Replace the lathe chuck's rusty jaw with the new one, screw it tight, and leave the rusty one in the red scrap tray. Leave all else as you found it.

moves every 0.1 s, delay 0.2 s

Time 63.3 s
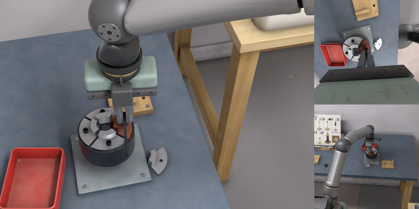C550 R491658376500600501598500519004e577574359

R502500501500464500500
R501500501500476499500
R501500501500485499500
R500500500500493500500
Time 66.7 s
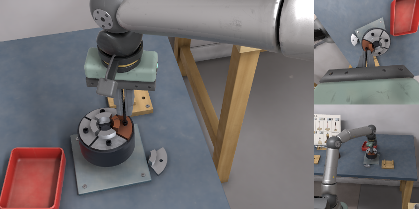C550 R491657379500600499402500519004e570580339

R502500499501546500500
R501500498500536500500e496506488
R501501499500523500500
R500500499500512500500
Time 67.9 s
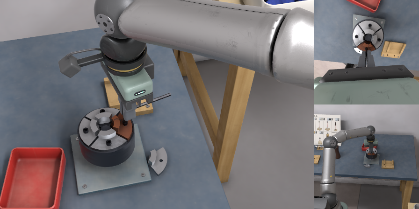C550 R492658378499600500457499590004e568583330

R499500501500470500500
R499500502500458500500
R498500501500449500500
R497500501499445500500
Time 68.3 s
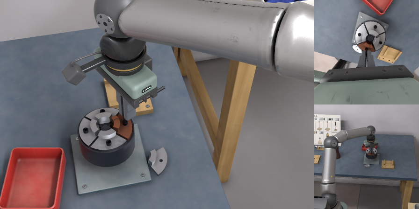C550 R492658379499600501431499573004e568582332

R497500500499445499500
R497500500500445500500
R497500499500444500500e502497510
R498500498500444500500
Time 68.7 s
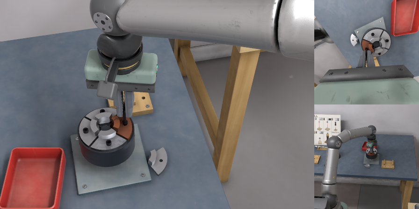C550 R491658379500600500400500498004e570580339

R498500498500445500500
R499500497499445500500
R499500497500444499500
R500500497500444499500
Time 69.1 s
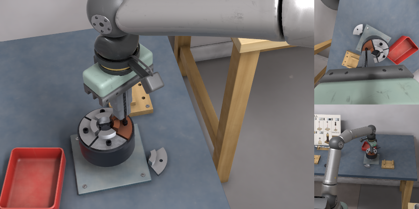C550 R490658379500600500436500423004e571578344

R500500497499445500500
R501500497499445500500
R502500497500445500500
R502500497500445500500
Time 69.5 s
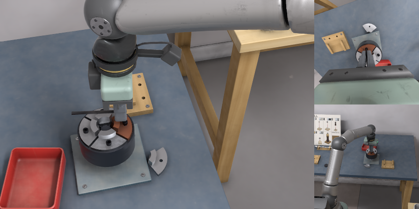C550 R489658378500600500505500400004e572577350

R503500498500444499500
R503500498500444499500
R503500499500445500500e504498507
R503500500500445500500
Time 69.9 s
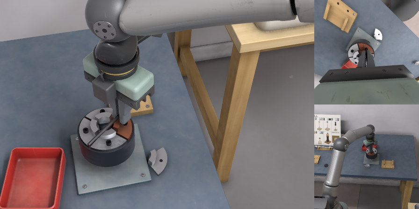C550 R490658376500600500585500448004e574575355

R503500500500445500500
R503500501500445500500
R503500501500446500500
R502500501500454500500
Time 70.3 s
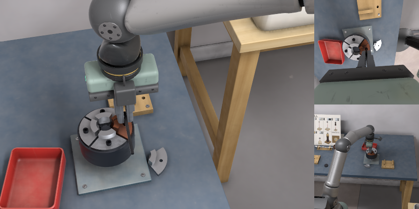C550 R491658376500600501596500529004e576574359

R501500502500464500500
R501500501500475500500
R501500501500486500500
R500500500500494500500
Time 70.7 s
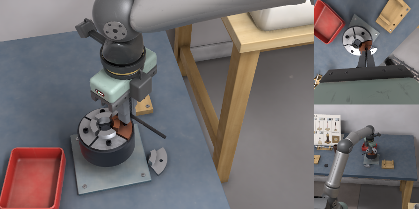C550 R492658377500600501559500581004e578574363

R500500500500498500500
hold
R500500500
hold
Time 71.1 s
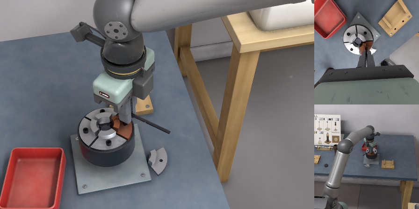C550 R492658377500600501551499586004e578574364

hold
R500498500
R500496500
R500492500
R500489501500501500500
R501485508500508500500
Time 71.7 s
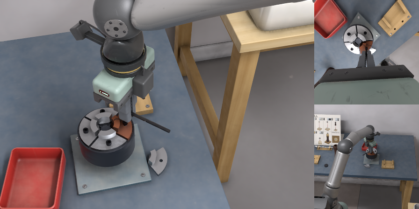C550 R492657377500600501551500586004e579574364

R501484517500518500500
R501493529501530499500
R501504539501539499500
R501513542501542500500
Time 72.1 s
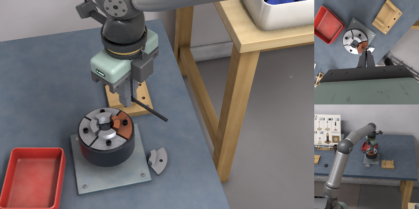C550 R493651382500600501567499574004e580573364

R502517541502543500500
R502521540502543500500
R502525540502542501500
R502529539502539501500
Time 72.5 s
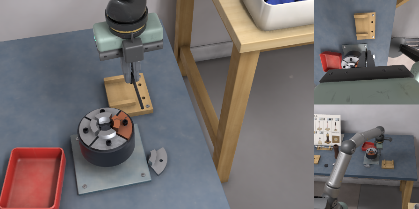C550 R494657400502600502598498518004e576577368

R501532535502535500500
R500532528502527500500
R501529520502519501500
R501521511501512501500e492509500
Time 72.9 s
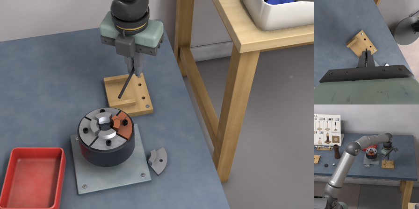C550 R494670417503600504592498462004e569584373

R500514504500506500500
R500506501500503500500
hold
hold
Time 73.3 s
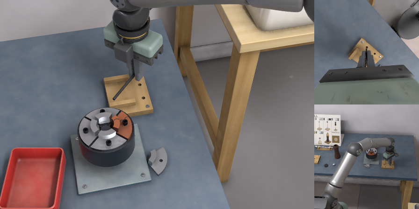C550 R495678421503600504585500447004e565588374

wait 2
R500504499
R500509498
R500510499
R500508499
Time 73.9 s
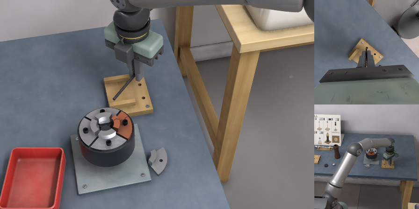C550 R495679421503600504585500447004e565589374

R501507500
R500507500
R500506500
R500506500
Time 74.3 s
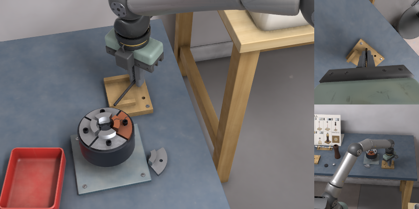C550 R495683421503600504585500447004e564590374

hold
hold
hold
hold
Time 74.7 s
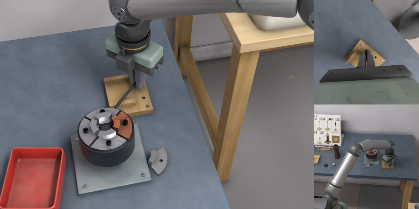C550 R495685421503600504585500447004e564590374

R500501500500500500510
R500501500500500500508
hold
hold
R500496500
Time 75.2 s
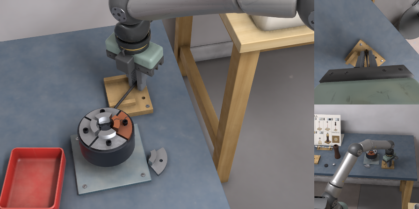C550 R495685421503600504585500447012e564591374

R500490499
R499484497500501500505
R499479493500504500500
R499475484500509500500
R498471470500515501500
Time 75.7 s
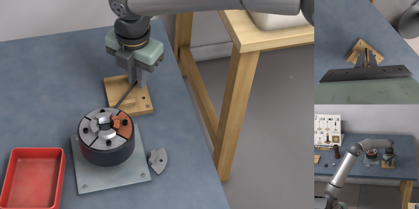C550 R495682420503600504585500447013e565589374

R497470460500519502500
R497471455499523502500
R498473454499525501500
R497475453499526501500
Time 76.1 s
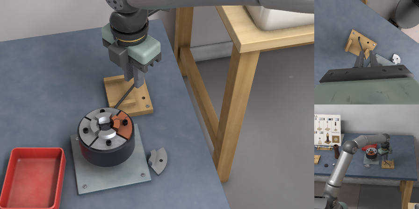C550 R494669408502600504571501430017e569582366

R498479454498525501500
R498485459498521501500
R498492469499515501500
R499500481500510500500
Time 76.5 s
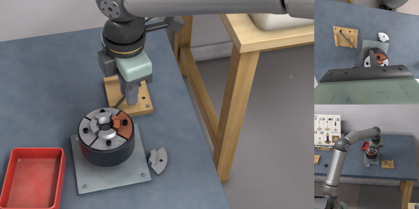C550 R492658387501600501539501408017e573576354

R500504491500506500500
hold
hold
hold
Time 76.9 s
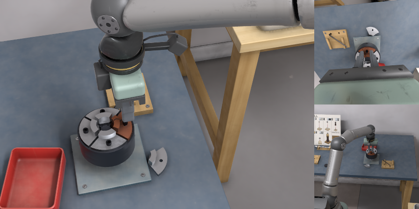C550 R492657378500600501523501403017e575575350

R499500500
hold
hold
hold
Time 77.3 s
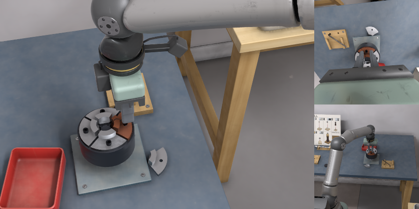C550 R492657378500600501523501403017e575575350

R500503501499501500500
R499507501
R499511501
R500513500
R500511500
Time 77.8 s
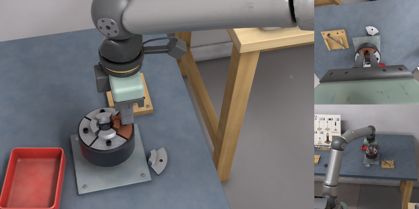C550 R491659378500600500522500402017e574575350

R500507500
R500504500
hold
hold
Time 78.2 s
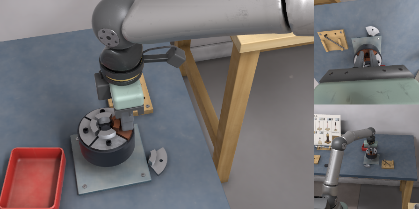C550 R491663378500600500522500402017e573576350

R500499500500500500489
hold
hold
R500500500
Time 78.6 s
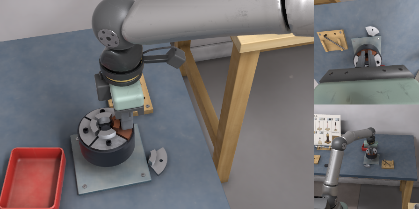C550 R491663378500600500522500402009e573577350

R500500500500500500497
hold
R500500500500500500497
R500500500500500500497
R500500500500500500497
R500499500500500500497
R500496500500500500497
R500491500500501500497
R500487501500501500497
R501487504500501500497
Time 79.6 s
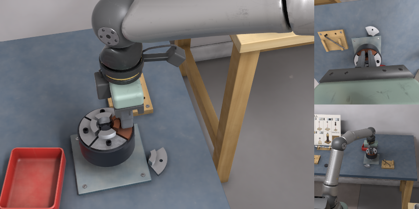C550 R491662378500600500522500402009e573576350

R504493518500503500497
R506501532500506500497
R508512541500509500497
R509522543500510500497
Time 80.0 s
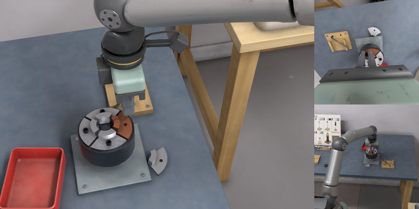C550 R493658383500600500518500402009e574575351

R509528543500510500497e489510514
R509531541500509500497e488512514
R507530534500507500497
R506527527500505500497
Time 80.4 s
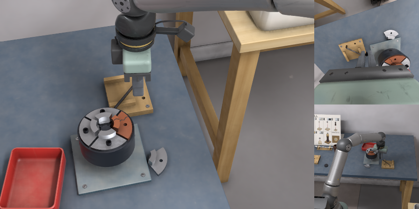C550 R497668402500600499503499400009e571579358

R503520516501503500497
R502513508501502500497
R501506503500501501497
R500501501500500501497
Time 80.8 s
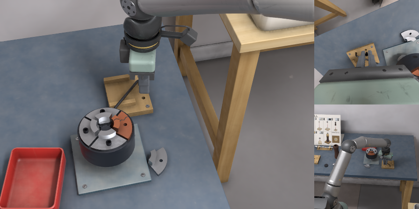C550 R499679412500600500496500400009e567584364

R499499500500500500497
R499500499500500500497
R500500500500500500497
R500499500500500500497
